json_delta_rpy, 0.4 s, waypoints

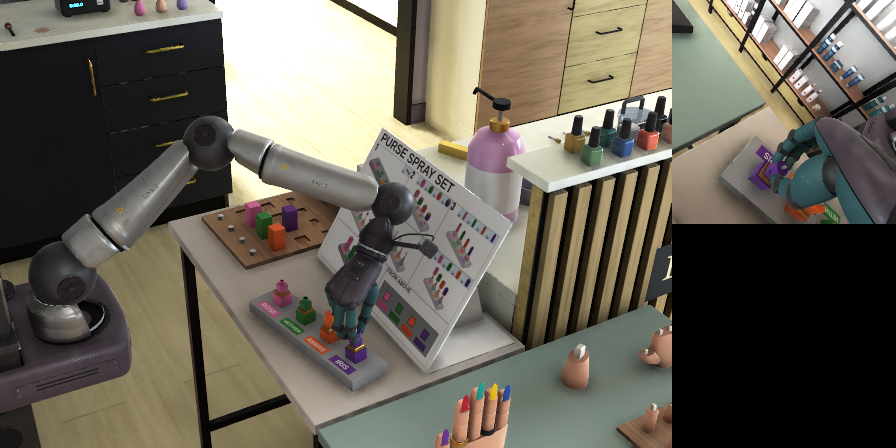R 505 -277 83, -1 0 -100, -92 -39 0, 10, tips 15 35 124, 24 60 125, 6 60 125, -10 43 56, -22 42 51. Base. Camera -84 -1344 1033, 39 76 -51, 89 -45 1

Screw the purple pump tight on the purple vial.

{"arm": {"position": {"x": -0.1, "y": -0.8, "z": 0.0}, "rotation": {"roll": -0.3, "pitch": -0.3, "yaw": 1.0}, "grip": 0.00, "thumb": {"thumb_x": 1.0, "thumb_y": 7.0, "thumb_z": -2.0}, "index": {"index_x": -0.5, "index_y": -5.0, "index_z": -1.5}, "middle": {"middle_x": 0.0, "middle_y": -2.6, "middle_z": -1.0}, "ring": {"ring_x": -0.4, "ring_y": -0.4, "ring_z": -0.1}, "little": {"little_x": 0.7, "little_y": -0.9, "little_z": 0.8}}, "base": {"forward": -0.1, "left": 0.0, "turn_left": 0.0}}
